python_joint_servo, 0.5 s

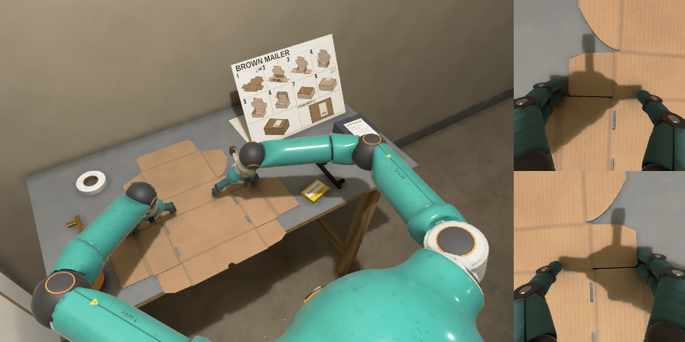R joints 103 41 -76 81 -115 70 -22, 655 -49 24, 42 6 -91, 0 -100 -6, 111, tips 0 -64 145, 12 63 146, -12 65 146. L joints 105 64 -88 88 -102 57 -36, 654 219 24, 39 -6 -92, -1 -100 6, 111, tips 0 64 145, 12 -63 147, -12 -65 146. Torso joints 400. Base. Camera -46 279 930, 58 -34 -74, -50 -87 1
right.servo_j([1.796, 0.709, -1.327, 1.407, -2.012, 1.224, -0.386])
right.gripper.move(0.111)
right.move_thumb(0.000, -0.064, 0.145)
right.move_index(0.012, 0.063, 0.146)
right.move_middle(-0.012, 0.065, 0.146)
left.servo_j([1.832, 1.119, -1.531, 1.540, -1.773, 0.987, -0.633])
left.gripper.move(0.111)
left.move_thumb(0.000, 0.064, 0.145)
left.move_index(0.012, -0.063, 0.147)
left.move_middle(-0.012, -0.065, 0.146)
torso.move(0.400)
base.move(0.000, 0.000, 0.000)

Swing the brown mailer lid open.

right.servo_j([1.767, 0.798, -1.293, 1.625, -1.889, 1.316, -0.307])
right.gripper.move(0.106)
right.move_middle(-0.012, 0.055, 0.149)
left.servo_j([1.845, 1.224, -1.554, 1.732, -1.646, 1.053, -0.602])
left.gripper.move(0.109)
left.move_middle(-0.012, -0.061, 0.148)
torso.move(0.397)
